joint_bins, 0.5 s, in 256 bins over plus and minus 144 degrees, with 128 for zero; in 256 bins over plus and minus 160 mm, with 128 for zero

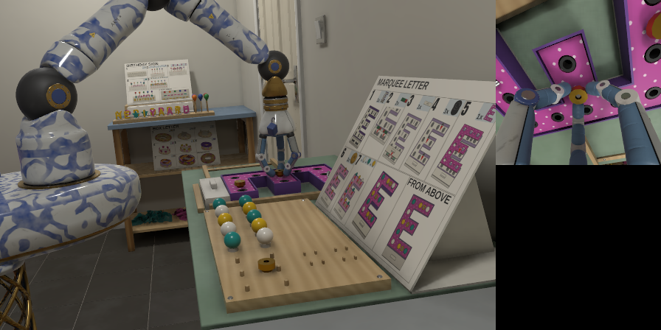R joints -13 46 -31 94 29 48 -137, 557 -76 30, 0 0 -100, -30 95 0, 25, tips 0 -20 147, 18 10 147, -18 10 147. Torso joints 516. Base. Camera -128 -1035 304, 51 83 -21, 84 -54 -7

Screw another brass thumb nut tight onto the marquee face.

121 132 117 128 138 132 170 7 128 139 122 113 120 119 143 120 119 128 128 128 128
